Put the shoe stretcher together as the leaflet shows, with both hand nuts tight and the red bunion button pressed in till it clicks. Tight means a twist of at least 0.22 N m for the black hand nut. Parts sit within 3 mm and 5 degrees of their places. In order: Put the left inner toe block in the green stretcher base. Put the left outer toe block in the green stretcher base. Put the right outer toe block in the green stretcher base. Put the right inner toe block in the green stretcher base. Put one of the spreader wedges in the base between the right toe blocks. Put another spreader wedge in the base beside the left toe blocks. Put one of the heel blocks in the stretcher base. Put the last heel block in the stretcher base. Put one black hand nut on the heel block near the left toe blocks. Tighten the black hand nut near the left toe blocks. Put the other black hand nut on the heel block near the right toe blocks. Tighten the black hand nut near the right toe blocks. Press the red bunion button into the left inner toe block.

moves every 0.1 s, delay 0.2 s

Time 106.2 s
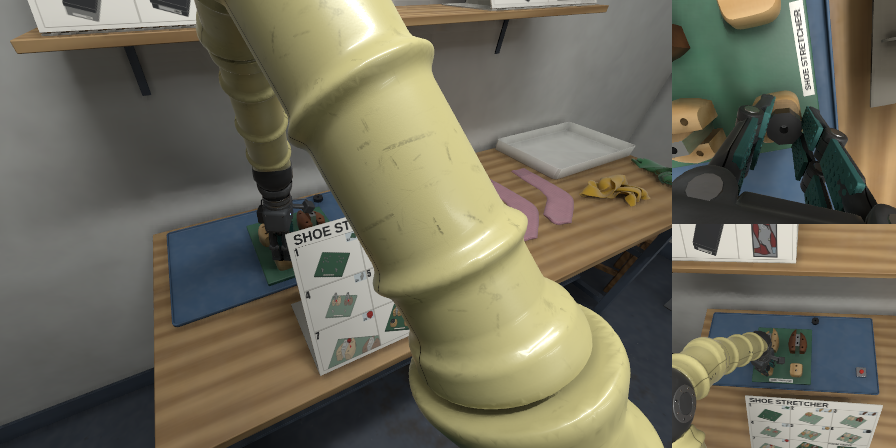C539 R467641396499600500489500401031e481486326 E469539

R500500499500499500512
hold
hold
hold
R500500500500493500500
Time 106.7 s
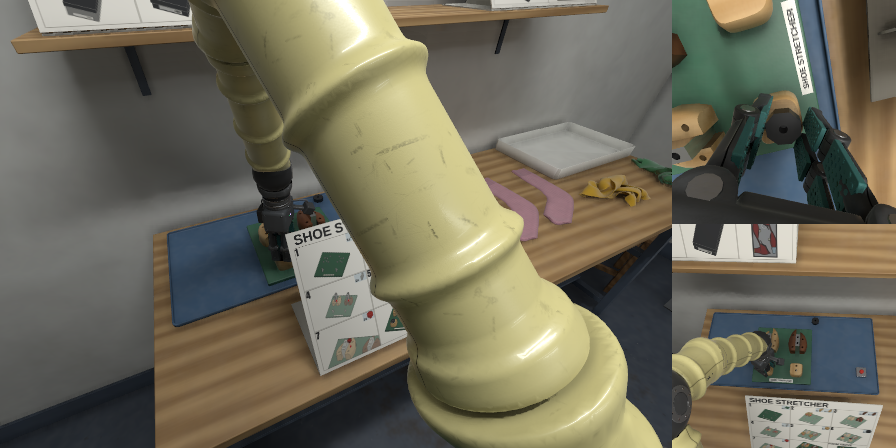C539 R466642396500600500487500401042e480486326 E469539

R500500500500472500500
R500499500500452500500
R501499500500445500500
R500500500500445500500
R499500500500445500500e536498522
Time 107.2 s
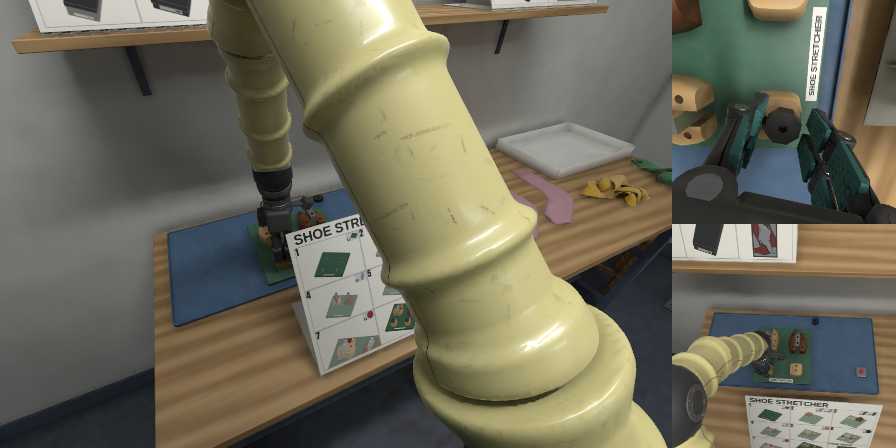C539 R466642396500600500527500404043e487485330 E469539

R500500500500444500500
R501500500500444500500
R500499500500445500500
R499499500500445500500e536505521
R500500500500445500500
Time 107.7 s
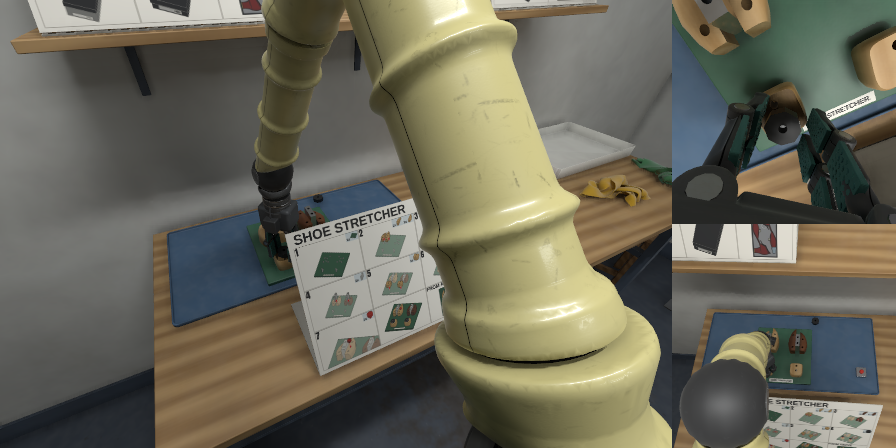C539 R466642395500600500598500478043e506484341 E469539

R500500500500446500500e537510522
R500500499500446500500
R500500500500445500500
R500500500500444500500
R500500500500444500500e537520521
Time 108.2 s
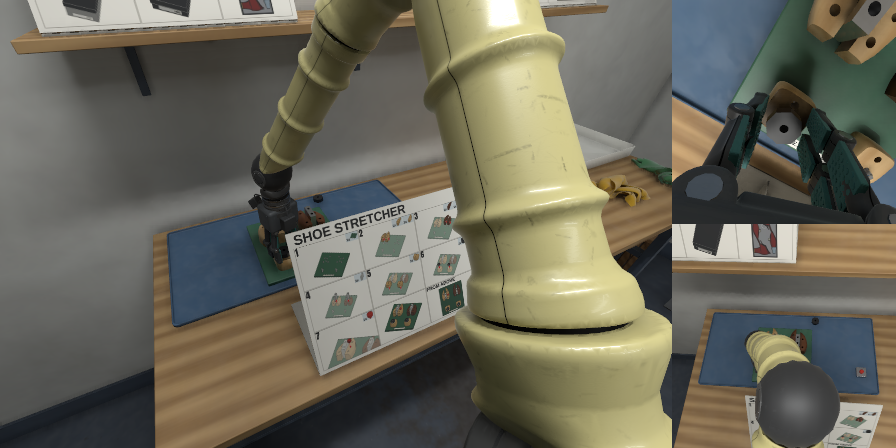C539 R466642395500600500566500575043e526488353 E469539

R500500499500445500500
R500500500500445500500
R499500500500445500500e531524519
R499500499500445500500
R500500500500445500500
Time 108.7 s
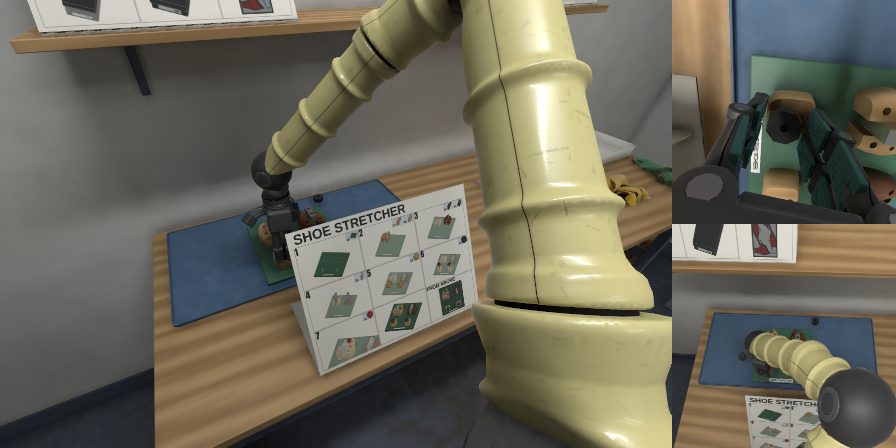C539 R466641395500600500466500594043e545498364 E469539

R500500499500446499500e523524513
R499500499500452499500
R500500500499472500500
hold
R500500499500499500500
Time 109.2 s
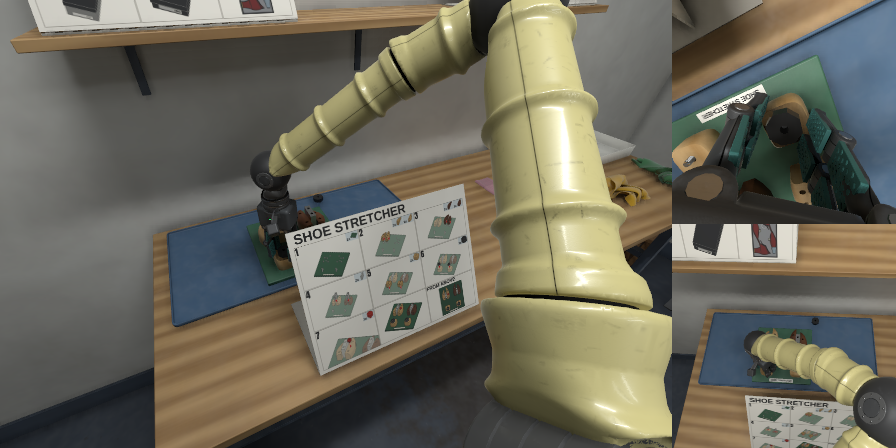C539 R466641395501600500402500520043e559511371 E469539

R499500499
R499500499500500500460
R500500500500501500460
R500500500500501500460
hold
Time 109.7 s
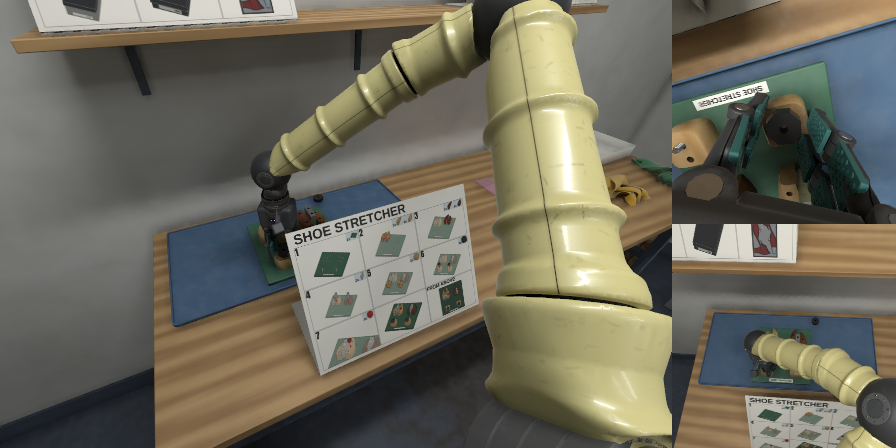C539 R466641395500600500401500512040e560512372 E469539

R500500500500505500500
R500500500500525500500
R500500500501545500500e484482491
R500500500501553500500
R500500500500555500500
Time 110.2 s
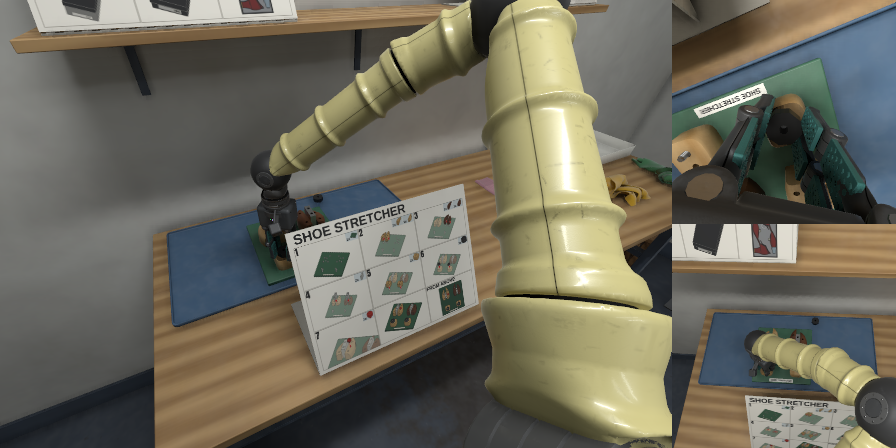C539 R466641395500600500404500529031e558510371 E469539

R500500500501554500500
R500500500501554499500e471477483
R501500499501554499500
R501500499501555499500
R501500499500555499500
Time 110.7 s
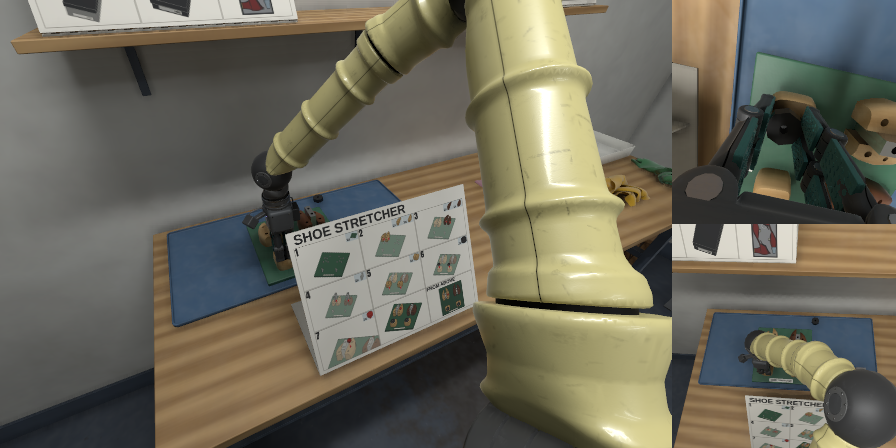C539 R466641396500600500476500597031e545498364 E469539

R501500499500554499500
R501500499500554499500e463485479
R501500499500554499500
R501500499500554499500
R500500499500554499500
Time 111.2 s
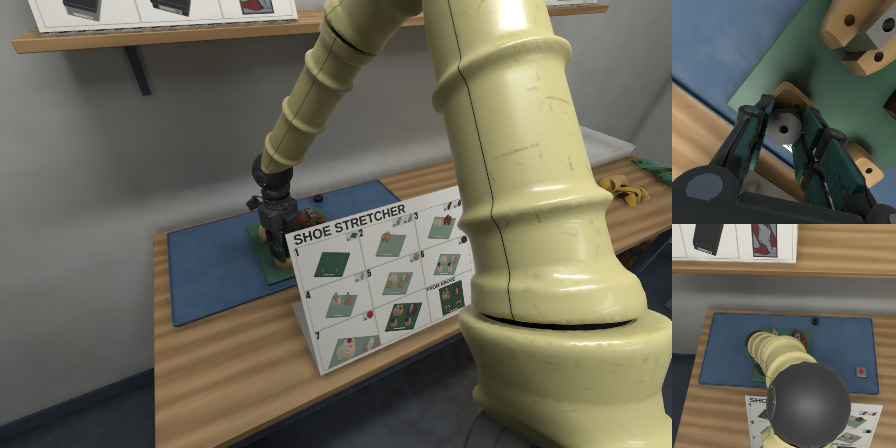C539 R466641396499600500572501569031e526488353 E469539

R500500499500554499500e464493480
R500500499500555499500
R500500499500555499500
R500500499500552499500
R500500499500547499500
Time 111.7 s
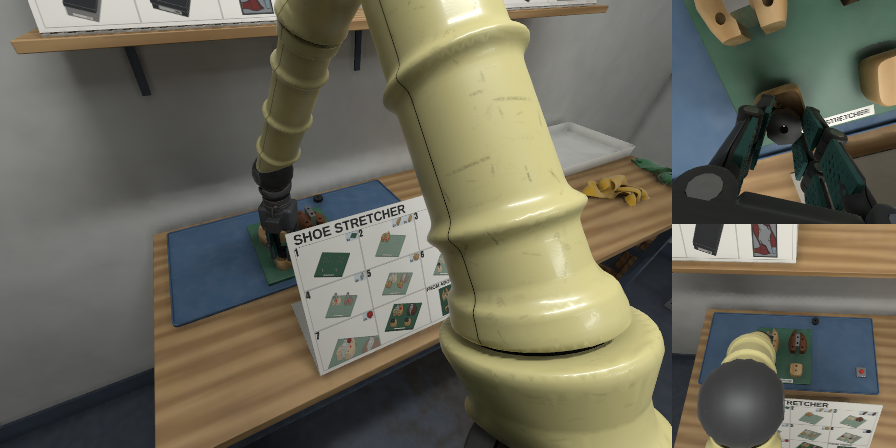C539 R466642396499600500596501472031e507484342 E469539

R500500499500540499500
R500500499500533499500
R500500499500526500500
R500500499500515500500
hold
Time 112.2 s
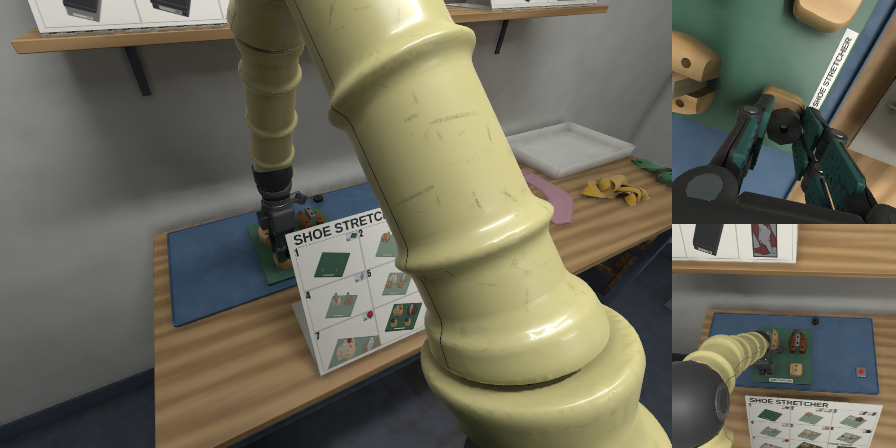C539 R466642396500600500546500411031e491484332 E469539

R500500499499503500500
hold
hold
R500500499500502500521
hold
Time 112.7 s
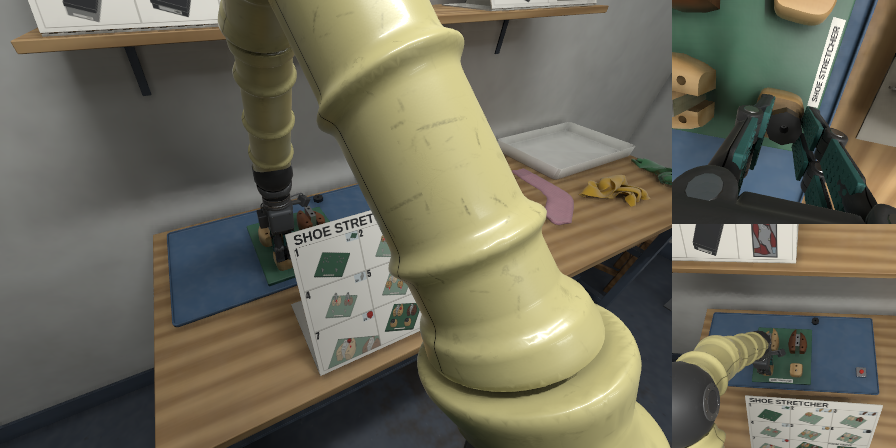C539 R466642396500600500535500406031e489484331 E469539

hold
hold
R500496501
R500484501e506492493
R501474505500496500500e512487491
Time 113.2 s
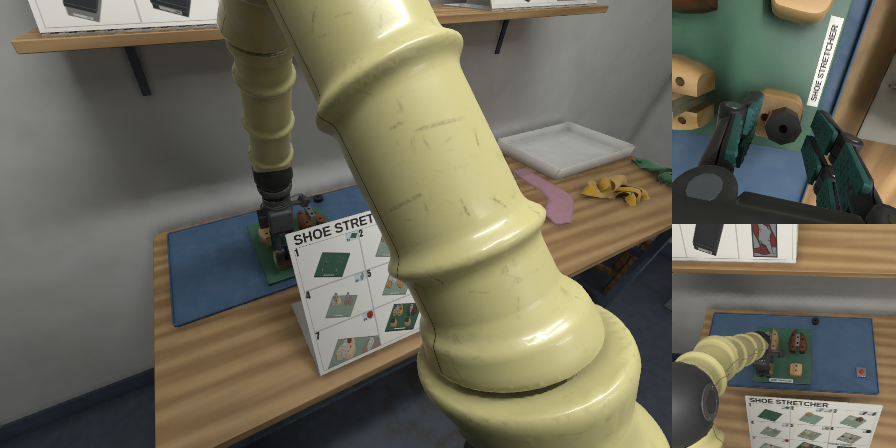C539 R466642396500600500534501406052e489484331 E469539

R506474522500484500500e522492506
R510481540500472500500e531501524
R511491551499466500500e536510535
R512498552500464500500e536516540
R511500551500464500500e535520540
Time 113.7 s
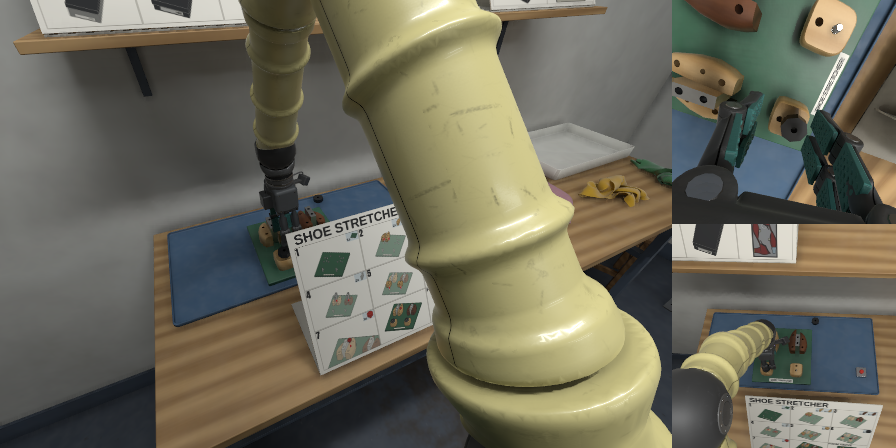C539 R469631405500600500554501416052e498481334 E469539

R511501551501464500500e534523539
R512504552501464500500e534527537
R511506551501464500500e532530536
R511507550501465500500
R511508550501465500500
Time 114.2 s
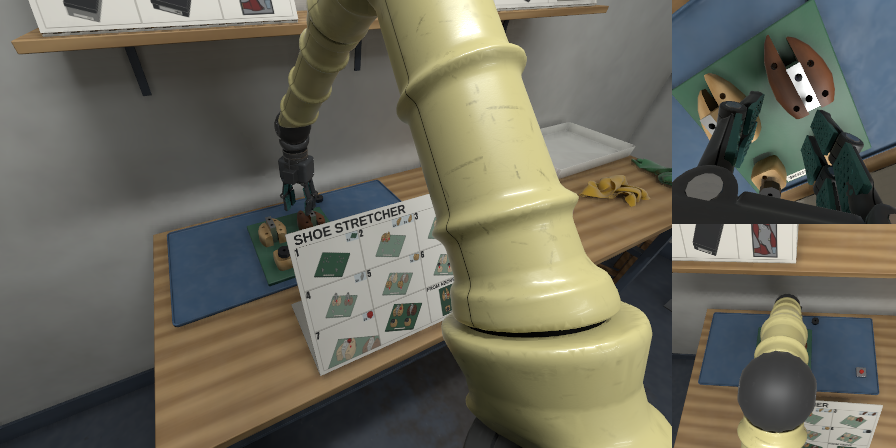C539 R475631434500600499596500471052e518493355 E469539

R510510550500464500500
R510512549500465501500
R510515545501468501500
R508516538501473500500
R504516526501481500500
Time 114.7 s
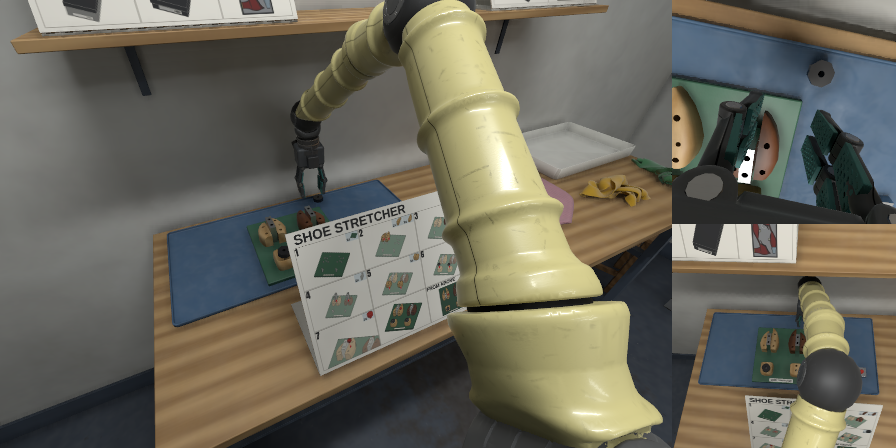C539 R481636462500600499593500538052e532514373 E469539

R501515515501489501500
R500508505501495501500
R499502500
hold
hold
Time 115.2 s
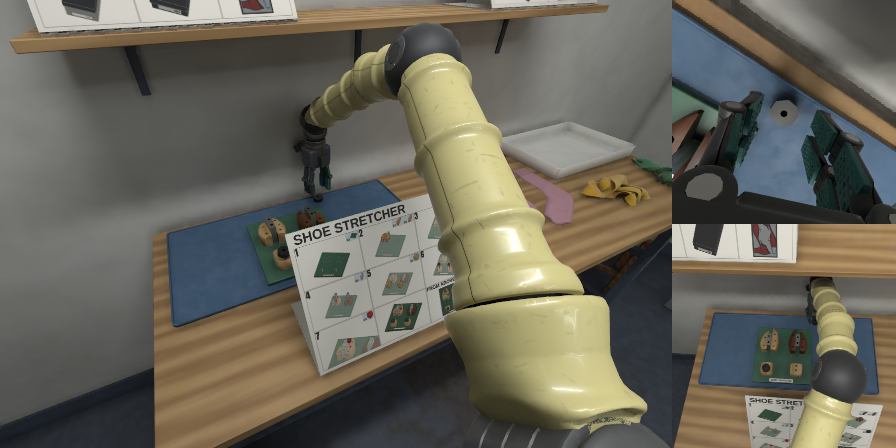C539 R485644475500600499576501565052e534529381 E469539

hold
R500501500
R500509500500501500500
R500517499
R500520499
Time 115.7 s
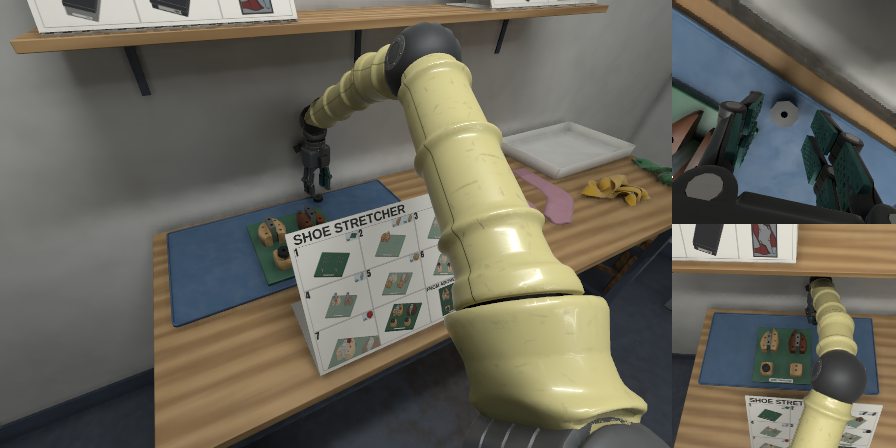C539 R484644475500600500576500565052e534529381 E469539

R500516500
R500508499
R499501499
hold
hold
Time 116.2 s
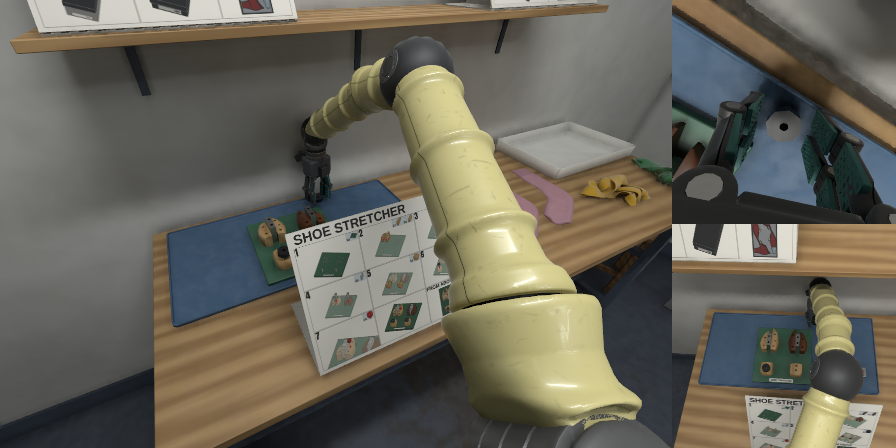C539 R484653475500600499576501565052e532534383 E469539

R500500500501500500460
R500499500501500500460
R499499499500500500460
R499499499500500500466
R500498500
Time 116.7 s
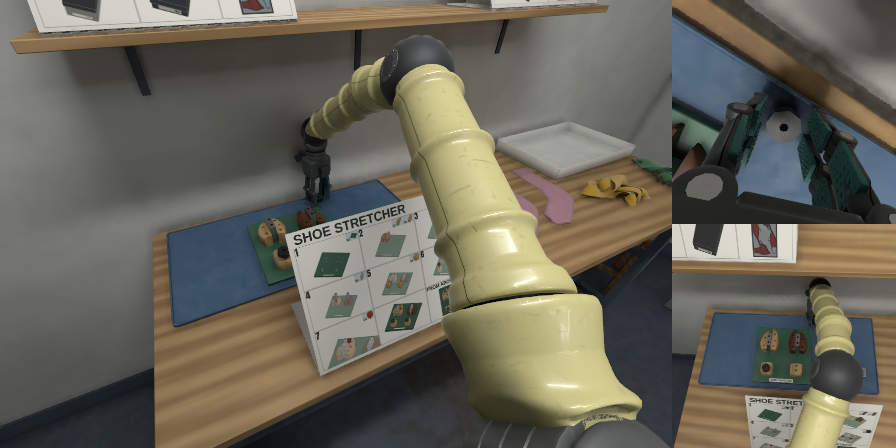C539 R484653475500600500576500564034e532533383 E469539

R500486500
R500474497500498500500e507486496
R501466485500488500500e516475492
R504466472500477500500e524466487
R506472462499469499500e530466485
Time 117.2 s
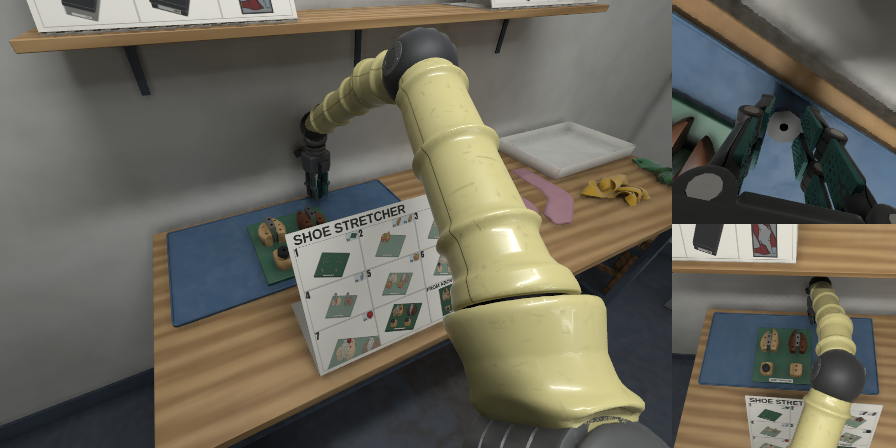C539 R484647474500600500576500565031e534530381 E469539

R506481457499464499500
R506488456499462500500
R507490456499462500500
R507491455499461500500
R506492454499461499500
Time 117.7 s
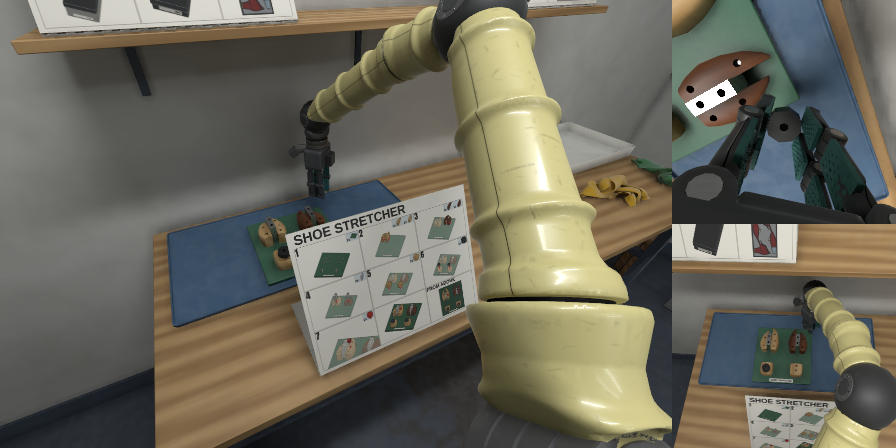C539 R487634455500600501527499596031e550513373 E469539

R506495454499461499500e535493489
R506497454499461500500
R507499455499462500500
R507501456499462499500
R505504459499465499500e526504496
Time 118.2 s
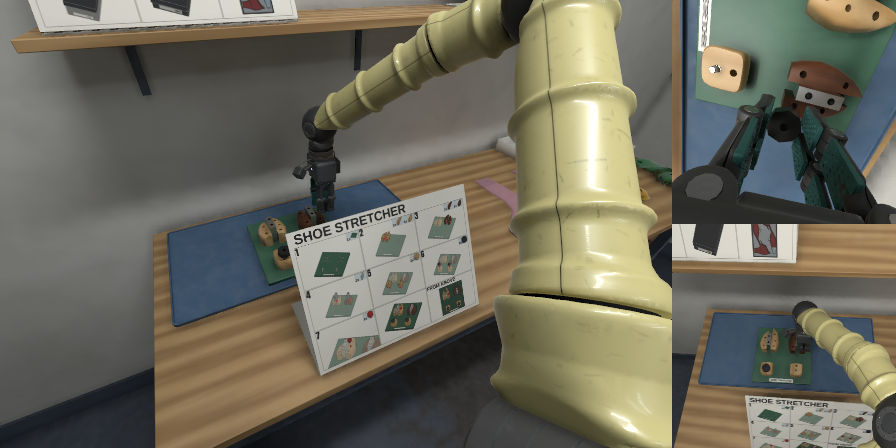C539 R491630430500600501454499589031e569506366 E469539

R504507465499470500500
R504512476499479500500
R502515486499488500500
R500510493499495500500
hold
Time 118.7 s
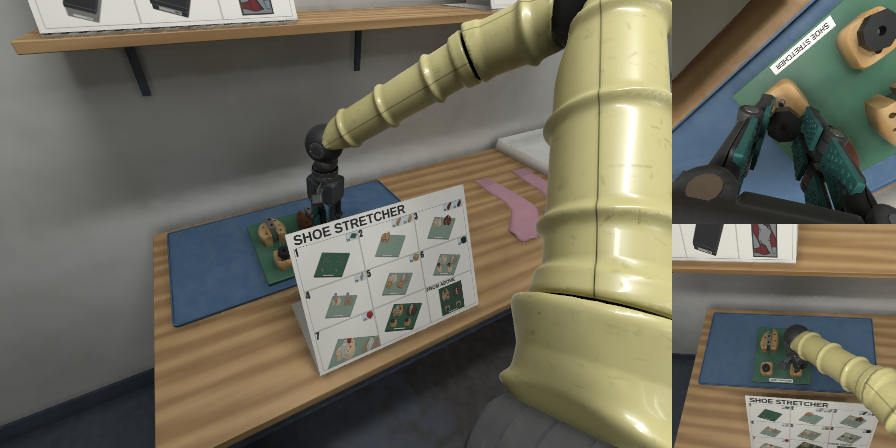C539 R494634410500600501412499548031e581507364 E469539

hold
hold
R499502500
R499503499
R499504499
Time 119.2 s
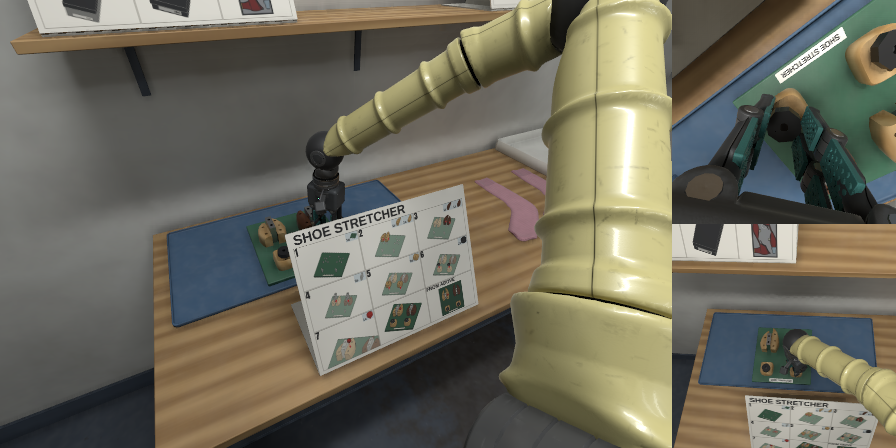C539 R494636409500600500410500544031e582508364 E469539

R500505499
R500506499
R500505500
R500503500
hold
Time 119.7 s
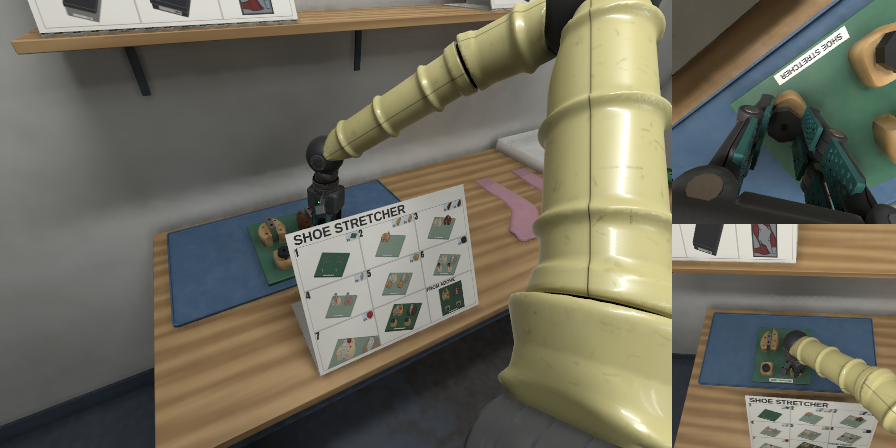C539 R494639408500600500410500544031e581509365 E469539

hold
R500502500500523500500
R500502500500546500500e479483494
R499502499500553499500
R500502499500554499500e469478491
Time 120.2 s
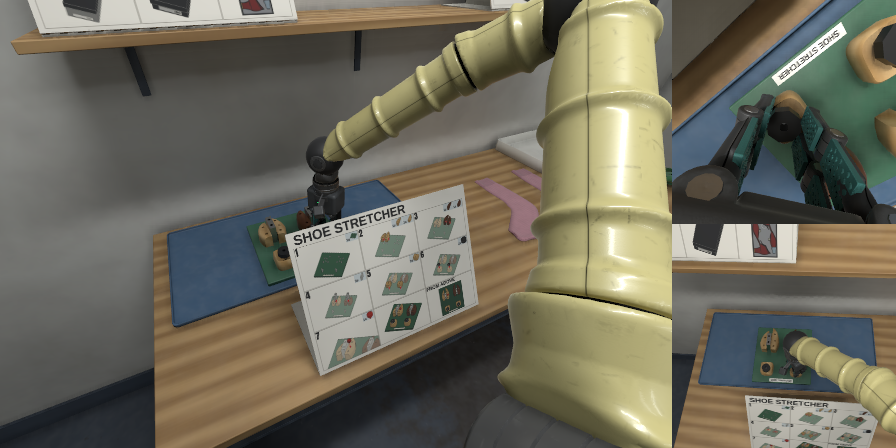C539 R494639409499600500417500556031e578507365 E469539

R500502499500555499500
R500502499500555499500
R500502499500554499500e463480490
R500502499500555499500
R500502499500554500500
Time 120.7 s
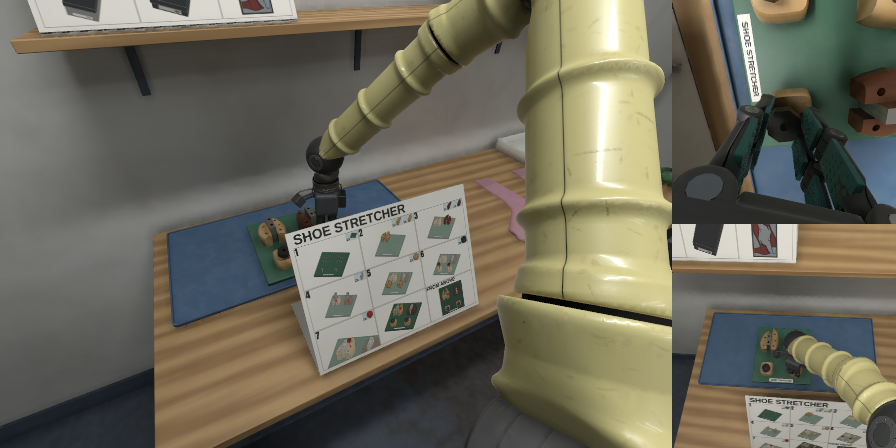C539 R494639409499600500505500600031e562495360 E469539

R499502499500554499500
R499502499499555499500
R499502499500555500500
R499502499500554499500e460492487
R499502499500554499500
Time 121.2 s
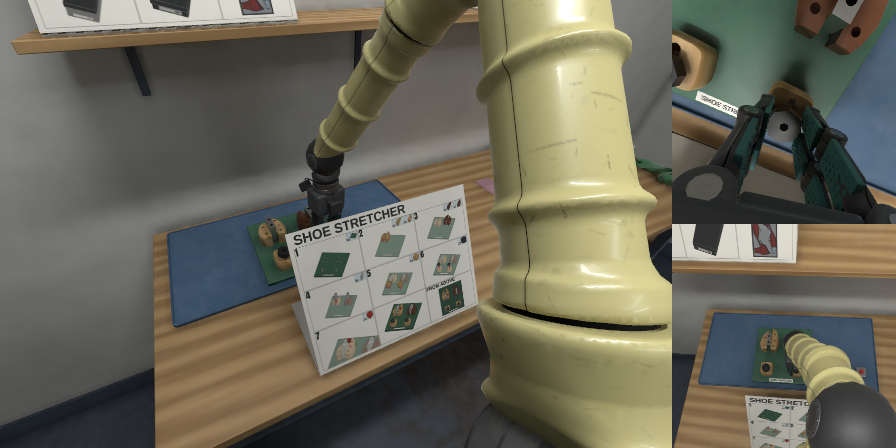C539 R494639409500600500588501547031e542486353 E469539

R499501499500555500500
R499501498500555500500
R499501498500555499500
R498501498500554499500
R498501498500554500500e462503488
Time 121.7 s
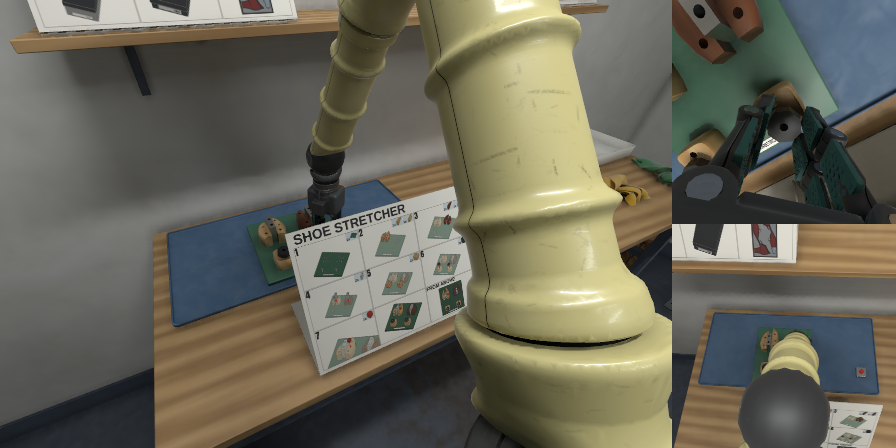C539 R494639409499600500585501448031e521482345 E469539

R498501498500555500500
R498501499499555500500
R498501499499550500500
R498501499500531499500
R498501499500511499500
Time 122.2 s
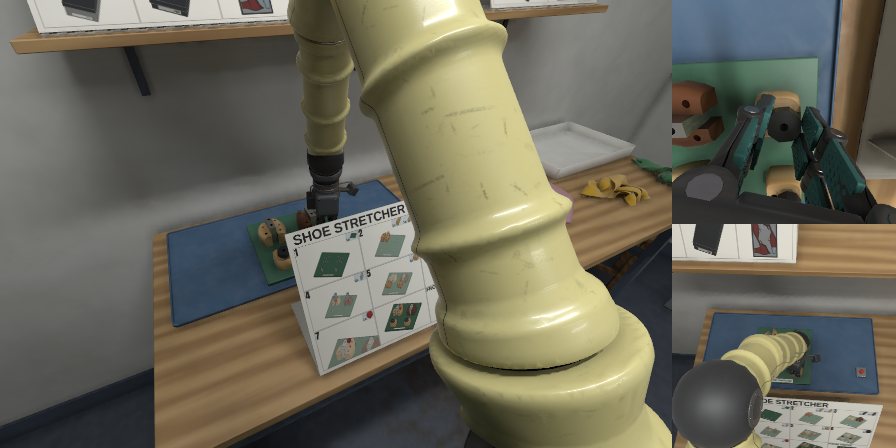C539 R494639409499600500499500400031e500484338 E469539

hold
hold
R498501499500500500512
hold
hold
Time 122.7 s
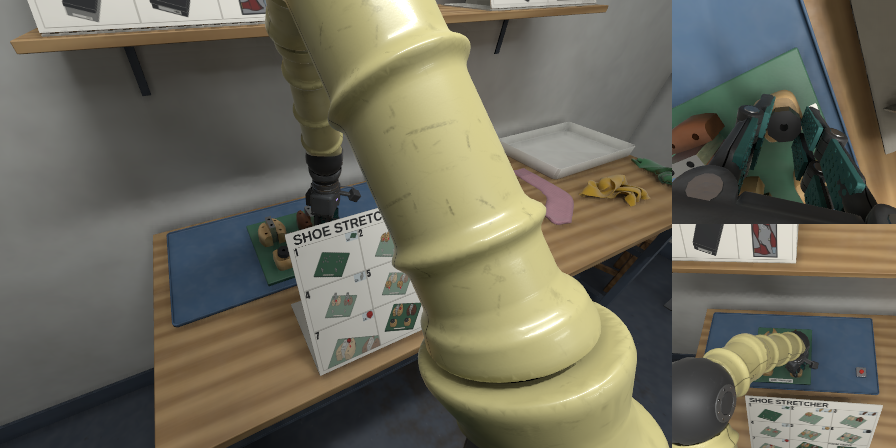C539 R494640409500600500472501404031e492486336 E469539

hold
R501500500500488501500
R501500500500465500500e531493512
R501500501500450500500
R501499500499446500500
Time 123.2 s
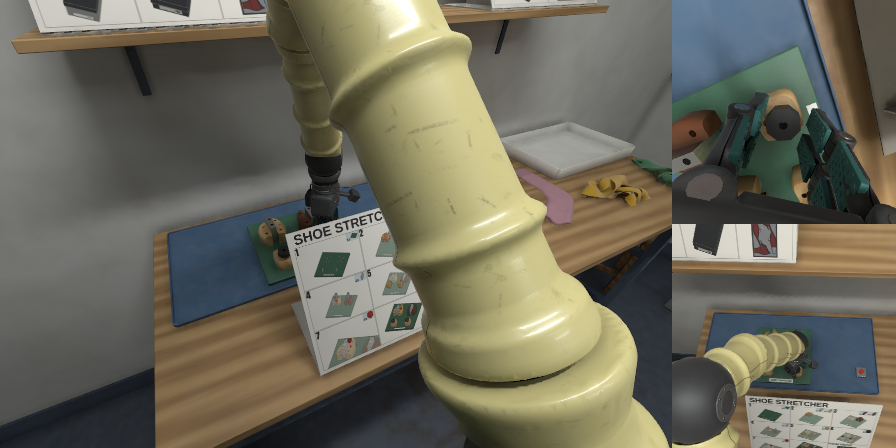C539 R494640409500600500479500402043e495485337 E469539

R500500500500445500500
R499500500500445500500
R500500500500445500500
R500500500500445500500
R500500499500446500500e542504514
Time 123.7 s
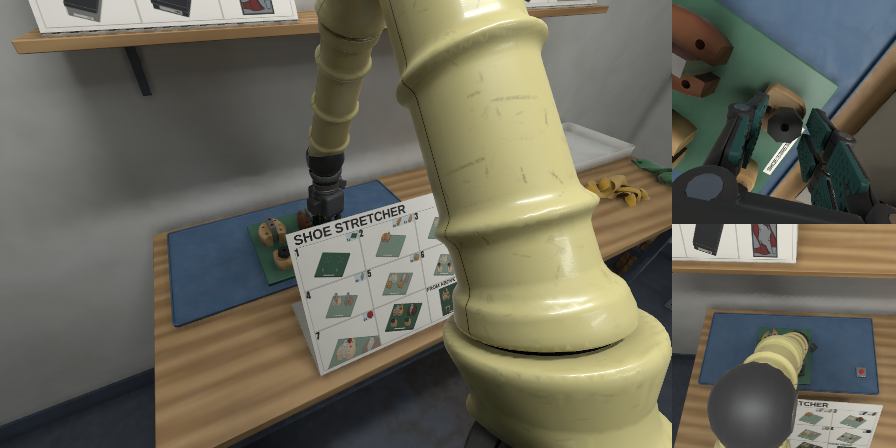C539 R494640409500600500572500431043e515483344 E469539

R500500499500446500500
R500500500500446500500
R500500500499446500500
R500500500499446500500
R500500500500446500500
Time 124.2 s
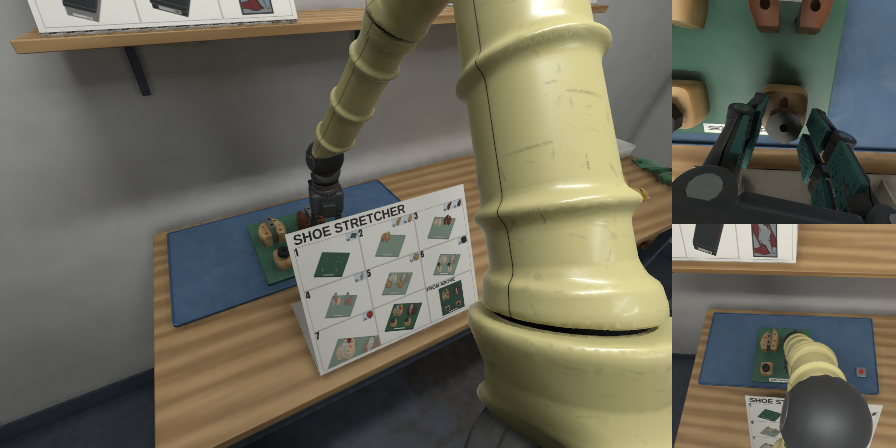C539 R494640409500600500596500529043e537485351 E469539

R500500500500445500500e541517514
R500500499500445500500
R500501499500445500500
R500501499500446500500e536524512
R499500500499446500500
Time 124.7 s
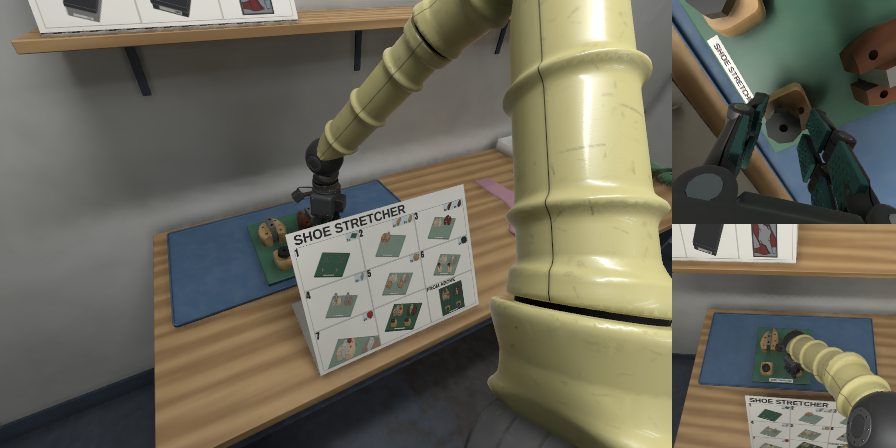C539 R494640409500600500522500598043e559494359 E469539

R500500500499446500500
R500501500500445500500
R499501499500445501500e527524509
R499500499500446501500
R500500499500447500500e520522507
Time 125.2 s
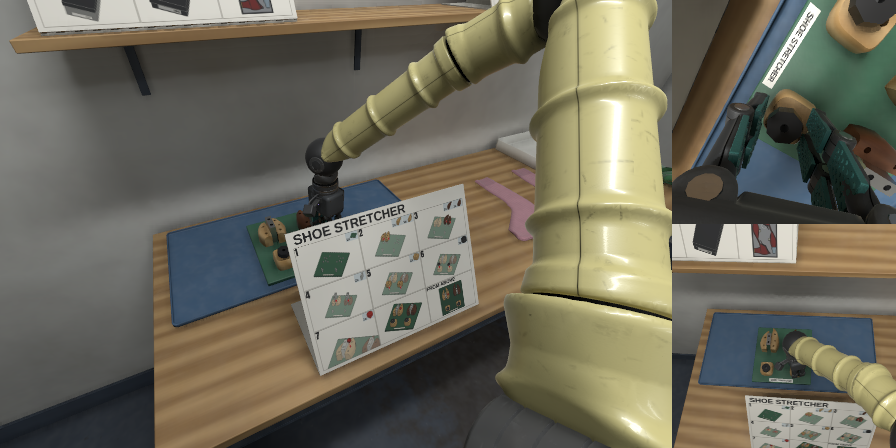C539 R494640409501600500426500567043e576506365 E469539

R499500499500448500500
R499500500500448500500
R500500499500456500500e512516504
R500500499500476500500
hold
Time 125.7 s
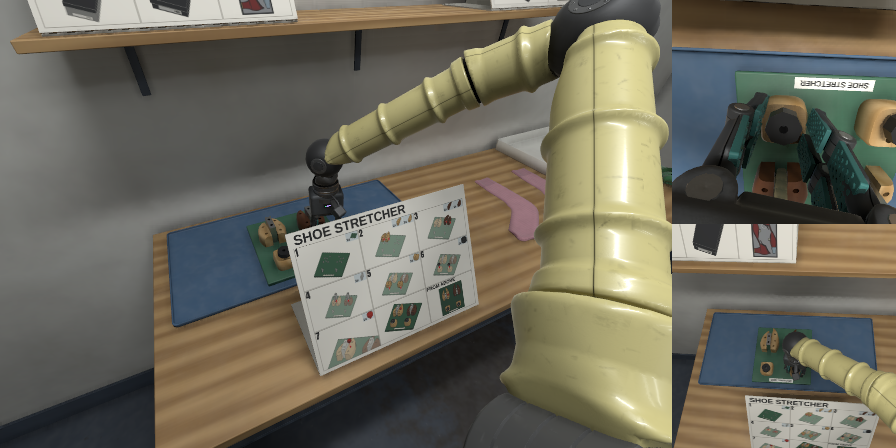C539 R494641408500600500404500472043e587518368 E469539

hold
R500499500500501500460
R500499500500501500460
R500500500500500500460
hold
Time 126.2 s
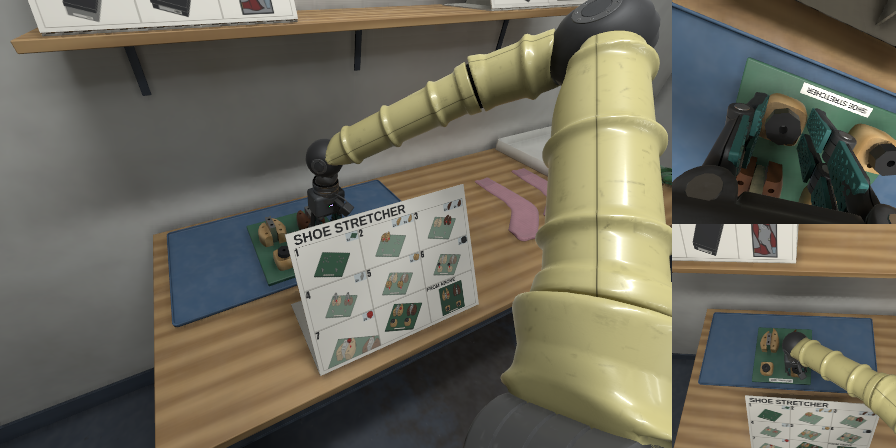C539 R494640408500600500412500452041e589520369 E469539

R500500499500502499500
R500500499500518500500
R500500499500539500500e490489498
R499500500500550500500
R500500500500553500500
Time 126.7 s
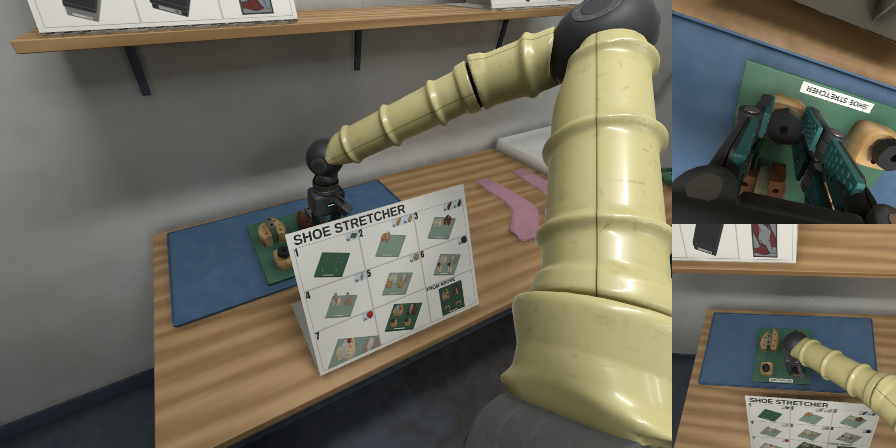C539 R494640408500600500407500463031e588519368 E469539

R500500500500554500500e481481494
R500500500500554500500
R500500500500555500500e476478493
R500500500500555499500
R500500500500555499500e470477491
